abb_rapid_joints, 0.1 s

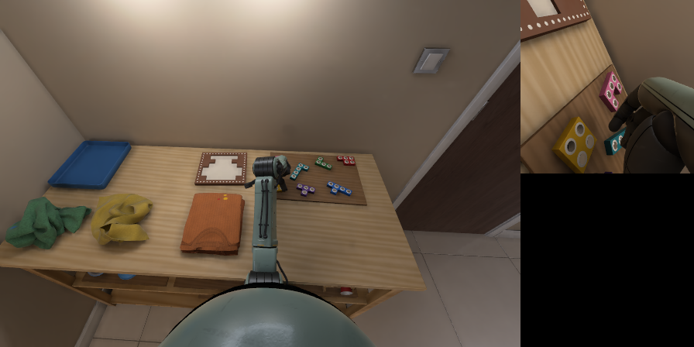R joints -2 21 98 -18 -78 -17, 708 -47 50, 6 -45 -89, 99 13 0, 40, tips 19 15 141, 19 97 142, 8 52 90, -13 48 80. Torso joints 587. Base. Camera 109 6 765, 66 5 -75, 8 -100 0
MoveAbsJ [-2.5,20.5,98.1,-18.0,-77.9,-17.1], vmax, fine, tool0;
g_MoveTo 40.4;
Set_thumb [19.3,15.1,141.1];
Set_index [19.3,96.7,142.2];
Set_middle [7.9,52.5,90.1];
Set_ring [-13.4,48.2,79.9];
Set_torso [587.4];
Set_base [0.0,0.0,0.0];

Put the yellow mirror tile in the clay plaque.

MoveAbsJ [-2.6,19.0,98.0,-17.9,-75.6,-17.3], vmax, fine, tool0;
Set_thumb [19.4,15.1,141.1];
Set_index [19.7,95.9,141.5];
Set_ring [-12.9,48.2,79.5];
